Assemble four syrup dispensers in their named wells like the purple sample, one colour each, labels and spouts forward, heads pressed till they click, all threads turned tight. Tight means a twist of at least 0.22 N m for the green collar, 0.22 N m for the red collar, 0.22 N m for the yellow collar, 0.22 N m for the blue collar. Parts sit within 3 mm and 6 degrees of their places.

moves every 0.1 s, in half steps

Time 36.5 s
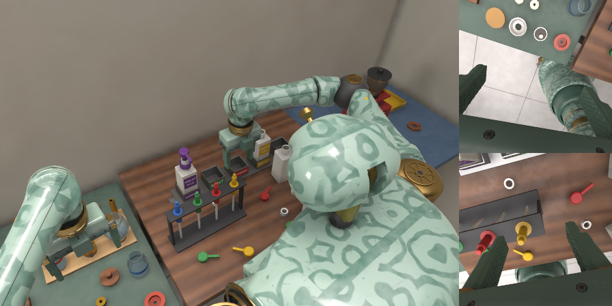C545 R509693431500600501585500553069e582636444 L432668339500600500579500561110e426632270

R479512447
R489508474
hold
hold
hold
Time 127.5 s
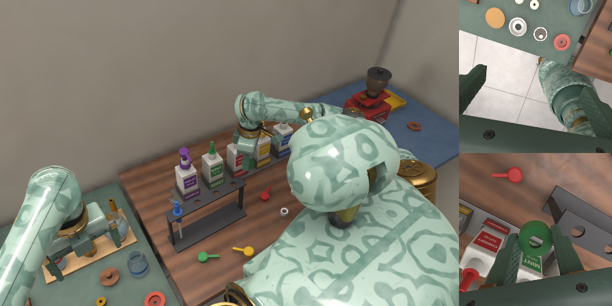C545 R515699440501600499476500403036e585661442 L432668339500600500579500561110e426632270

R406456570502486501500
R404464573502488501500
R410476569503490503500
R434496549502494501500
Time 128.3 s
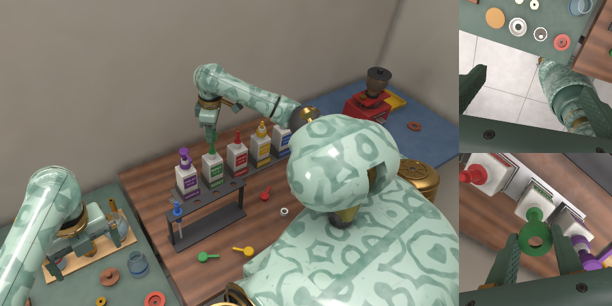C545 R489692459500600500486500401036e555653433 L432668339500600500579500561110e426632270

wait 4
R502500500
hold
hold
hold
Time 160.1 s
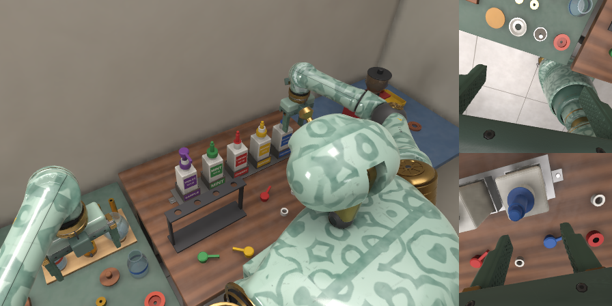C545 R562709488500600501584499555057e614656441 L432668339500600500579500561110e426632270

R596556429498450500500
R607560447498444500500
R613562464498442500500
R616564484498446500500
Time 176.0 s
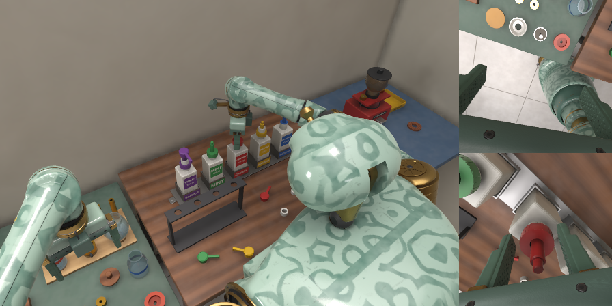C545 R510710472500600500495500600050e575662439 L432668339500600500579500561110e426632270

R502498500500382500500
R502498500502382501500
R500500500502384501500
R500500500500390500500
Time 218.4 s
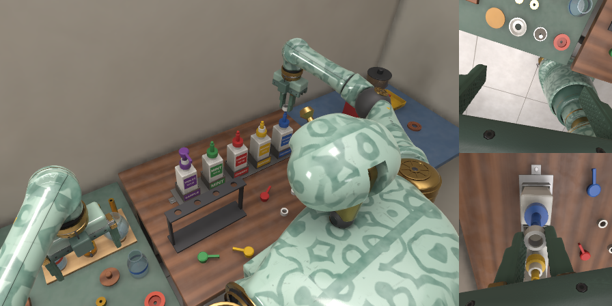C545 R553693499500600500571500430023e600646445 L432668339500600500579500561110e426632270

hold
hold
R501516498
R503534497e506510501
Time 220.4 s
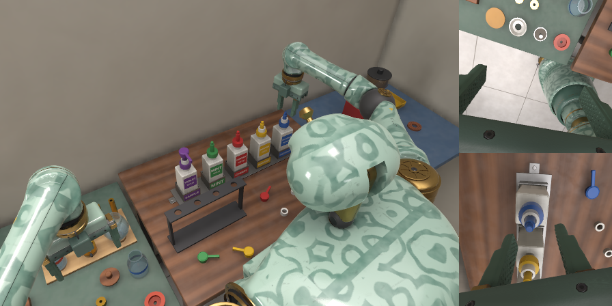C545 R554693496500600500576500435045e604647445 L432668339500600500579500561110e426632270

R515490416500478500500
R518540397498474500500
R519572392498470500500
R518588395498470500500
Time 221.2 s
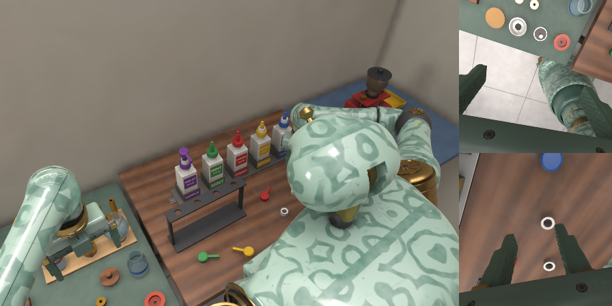C545 R561725454501600500596500470045e629657436 L432668339500600500579500561110e426632270

R510566446498486500500
R505538470
R501516487
hold
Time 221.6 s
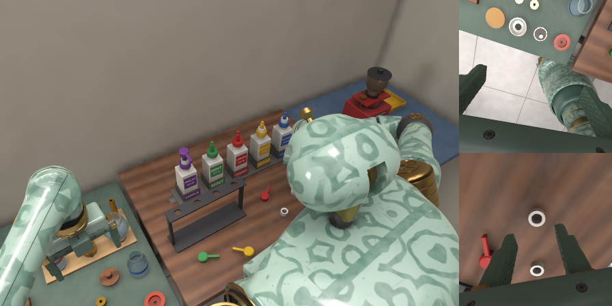C545 R562732449500600500597500475045e630660434 L432668339500600500579500561110e426632270

hold
hold
R502514501500498502500
R504534501
R504552499500500500500
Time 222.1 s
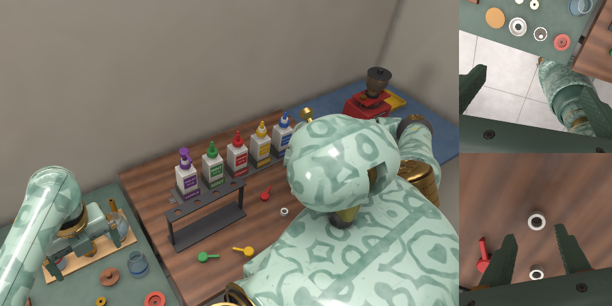C545 R562736449500600500597500475045e630661434 L432668339500600500579500561110e426632270

R504560499
R502550500
R502532500
R500516498
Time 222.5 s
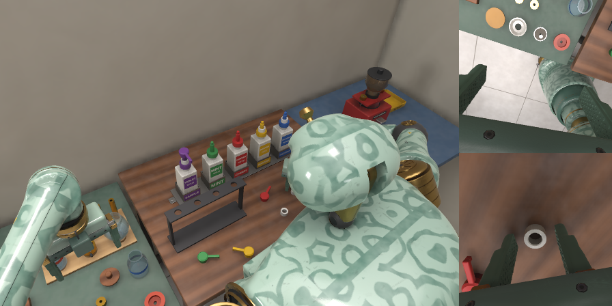C545 R563746449500600500597500475045e629666433 L432668339500600500579500561110e426632270

hold
hold
hold
R502498500500500500475
hold
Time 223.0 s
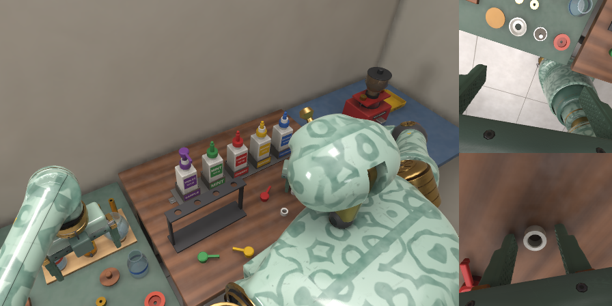C545 R563747449500600500597500475043e629666433 L432668339500600500579500561110e426632270

hold
R500500500
R497490503
R491474504500500500495
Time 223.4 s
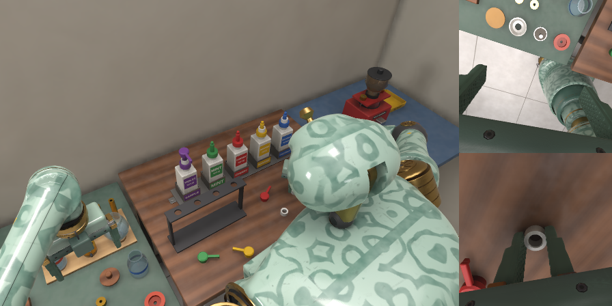C545 R562746449500600500597500475024e628666433 L432668339500600500579500561110e426632270

R476450510
R456426521
R439410529
R431406531
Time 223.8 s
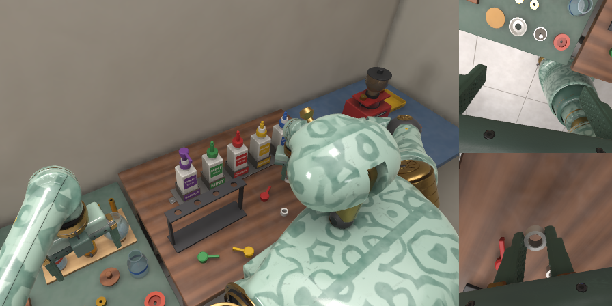C545 R553732453500600500597500475024e623663437 L432668339500600500579500561110e426632270

R428404532
R426404534
R426408534
R424410535
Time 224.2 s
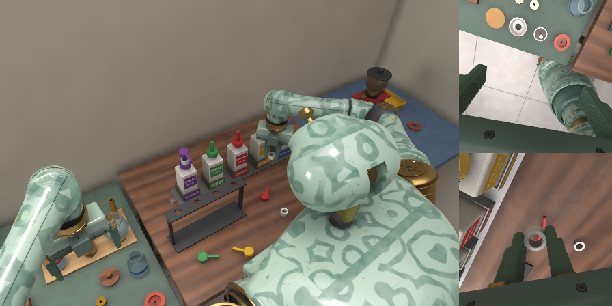C545 R537711461500600499597500475024e607656443 L432668339500600500579500561110e426632270

R420412536
R419416538
R419428538
R422448535
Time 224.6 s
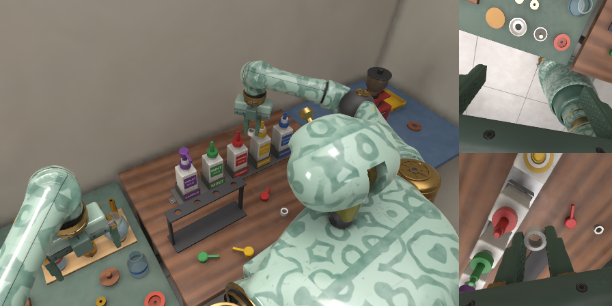C545 R520693469500600499597499475024e587647445 L432668339500600500579500561110e426632270

R441476527
R467508516
R487522507
R497514503
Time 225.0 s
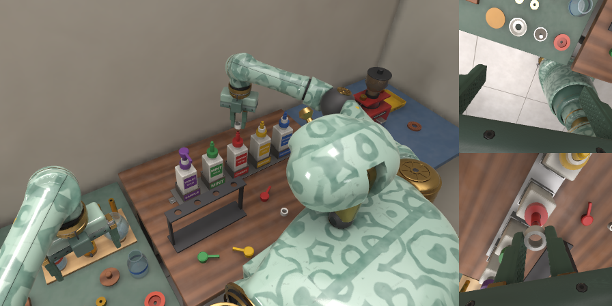C545 R511692473500600499597500475024e576646443 L432668339500600500579500561110e426632270

hold
hold
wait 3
R502500500
hold
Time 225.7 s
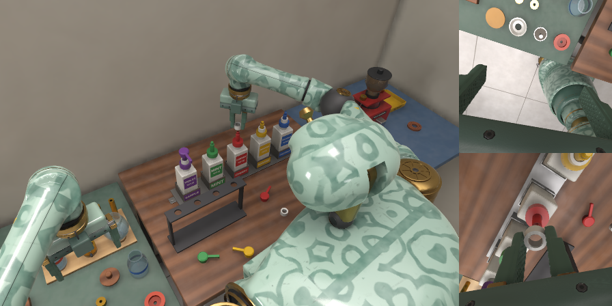C545 R511693473500600500597500475024e576646443 L432668339500600500579500561110e426632270

hold
hold
R503510497
R503524497
R501534498
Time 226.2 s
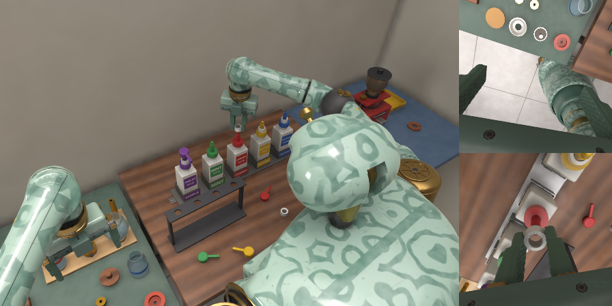C545 R511695473500600500597500475024e576648443 L432668339500600500579500561110e426632270

R502538500
R500538500
R502538500
R501530498
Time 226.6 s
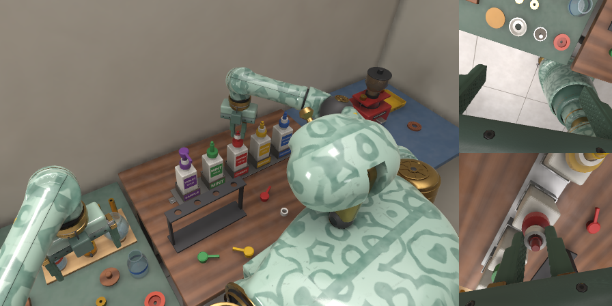C545 R511704473500600500597500475024e577652442 L432668339500600500579500561110e426632270

R500522498
R500510500
hold
hold
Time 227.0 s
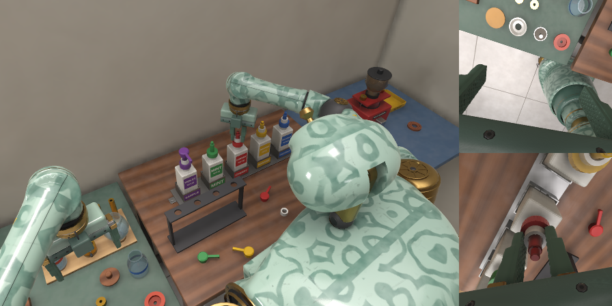C545 R511707473500600500597500475024e577654442 L432668339500600500579500561110e426632270

R502502500500500500521
hold
hold
hold
R500494498
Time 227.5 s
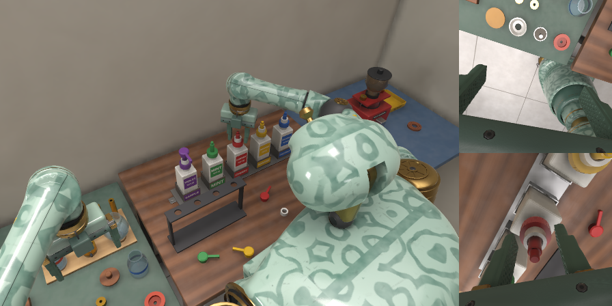C545 R511707473500600500597500475045e577654442 L432668339500600500579500561110e426632270

R500478498
R501456498500498500500
R510432491500496500500
R521422476500494500500
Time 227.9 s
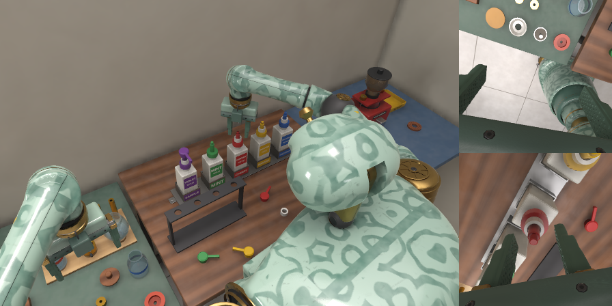C545 R512698472500600500597500477045e578649443 L432668339500600500579500561110e426632270

R542452451500492500500
R563496427500490500500
R574534414500488498500
R576558414498488499500
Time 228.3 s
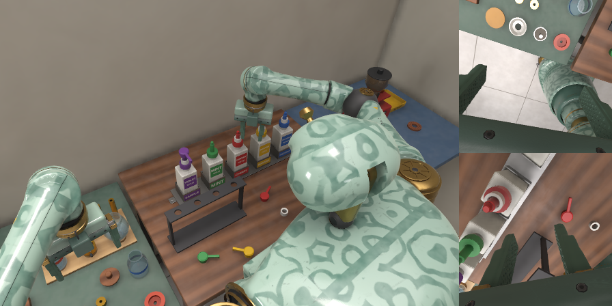C545 R523695458500600501599500484045e594648445 L432668339500600500579500561110e426632270

R572574415498488499500
R568580417498488499500
R567584420498486500500
R566586424498486500500
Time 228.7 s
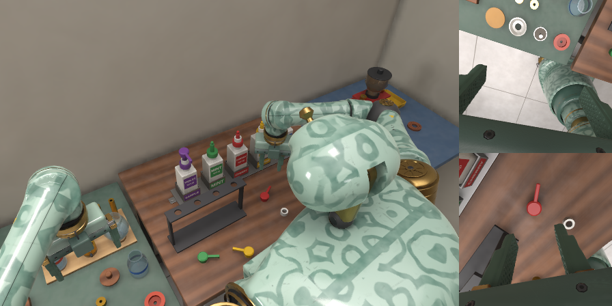C545 R538712441500600501600500493045e611656442 L432668339501600500579500561110e426632270

R563588427498488499500
R558584432500490498500
R541566449500494500500
R527544469
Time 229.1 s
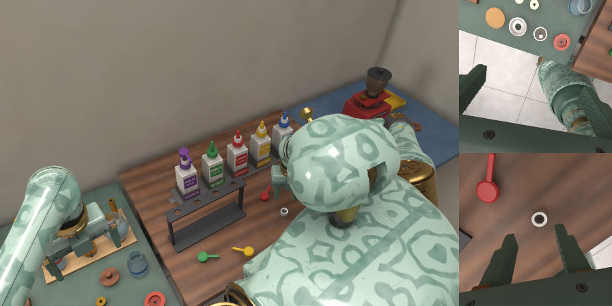C545 R550730427500600500600500501045e621663438 L432668339500600500579500561110e426632270

R513520485
hold
R500500500
hold
hold
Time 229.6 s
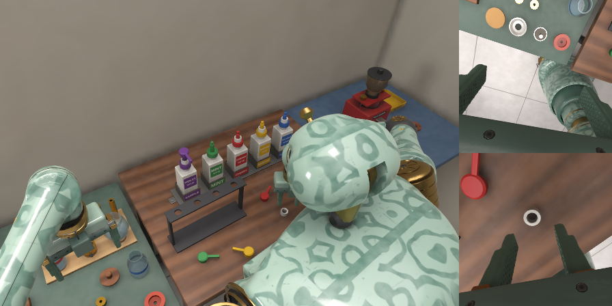C545 R552732425500600500600500501045e622665437 L432668339500600500579500561110e426632270

hold
R499514502500498500500
R497534505
R498550507
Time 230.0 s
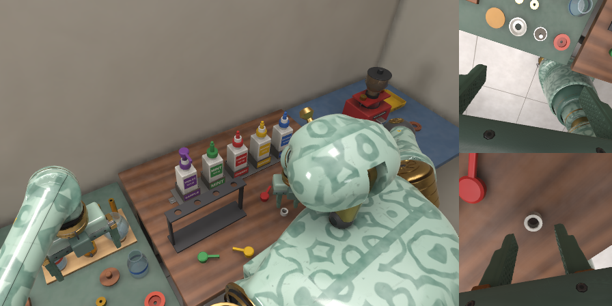C545 R551738426500600500600500502045e621666436 L432668339500600500579500561110e426632270

R497556505
R499548502
R500532500
R500516500
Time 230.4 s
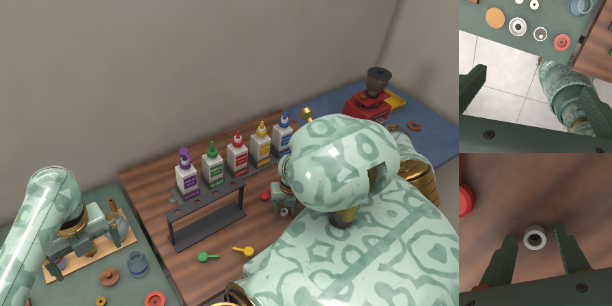C545 R551747426500600500600500502045e620671435 L432668339500600500579500561110e426632270

hold
hold
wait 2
R500498500500500500475
hold
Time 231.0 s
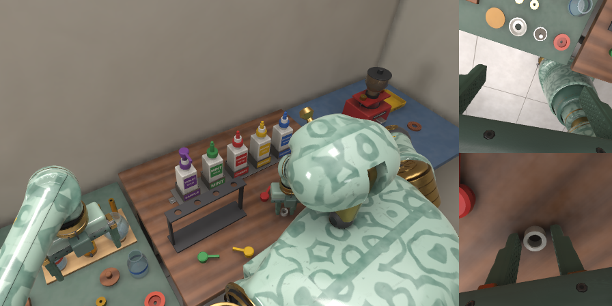C545 R551747427500600500600500502024e620671435 L432668339500600500579500561110e426632270

hold
hold
R500496500
R493480504
R482460511
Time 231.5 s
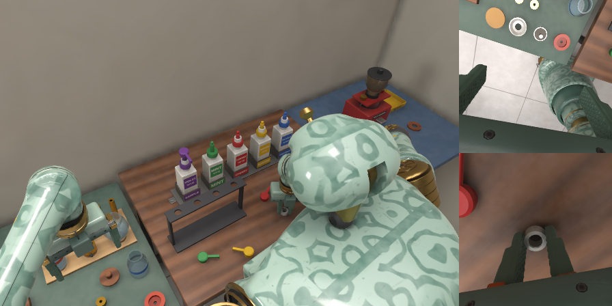C545 R550745427500600500600500502024e620671435 L432668339500600500579500561110e426632270

R458436523
R434416535
R422406542
R418406543
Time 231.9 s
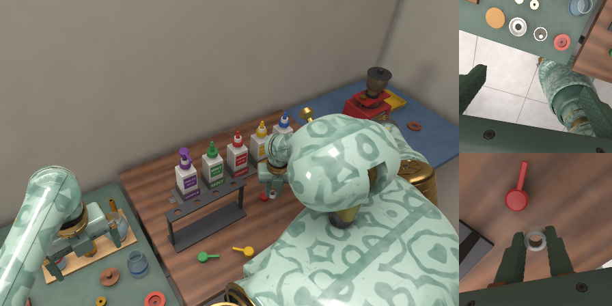C545 R538728434500600500600500501024e609665440 L432668339500600500579500561110e426632270

R416408543
R414408546e417462514
R413410548
R411414548
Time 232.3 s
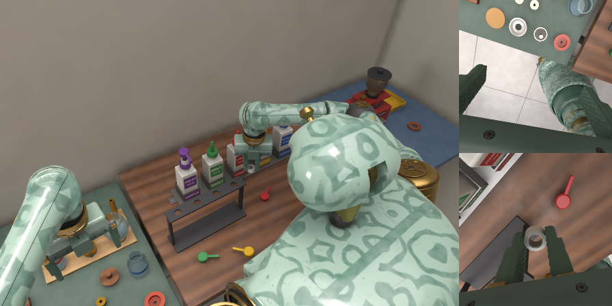C545 R519709444500600500600500501024e591656444 L432668339500600500579500561110e426632270

R409416549
R407422549
R407438549
R414458546
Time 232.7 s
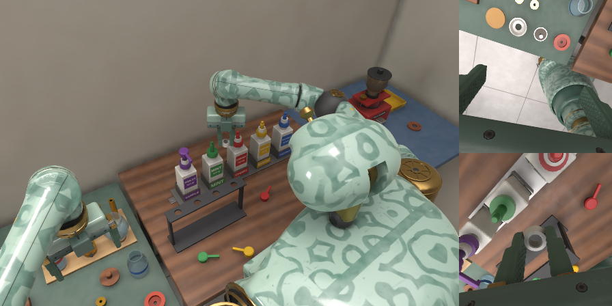C545 R498692455501600499600499502024e569645440 L432668339500600500579500561110e426632270

R442492533
R471518517
R492520508
R499508504
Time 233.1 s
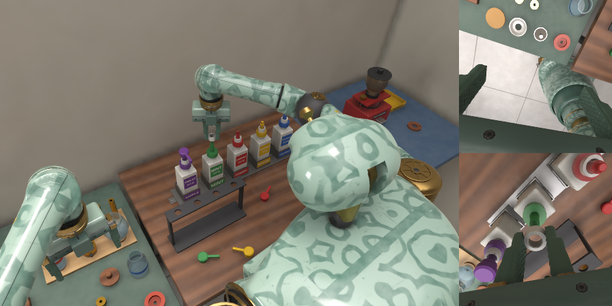C545 R490693459500600500600500501024e558645436 L432668339500600500579500561110e426632270

hold
hold
R500518500
R500536500
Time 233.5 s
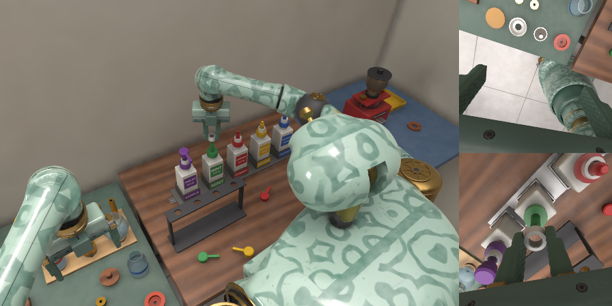C545 R490694459500600500600500501024e558646435 L432668339500600500579500561110e426632270

R500546500
R500548500
R500544500
R500534500
